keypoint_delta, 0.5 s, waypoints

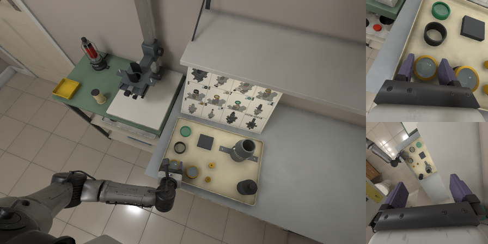R 144 106 308, -12 99 12, 61 -2 79, 94. L -43 787 137, 13 60 79, 99 0 -17, 54. Base. Head 24 66. Camera 817, 0 91 41, 100 0 0

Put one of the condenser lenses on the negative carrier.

R500500500 L484427530493500501513500499 B500500500
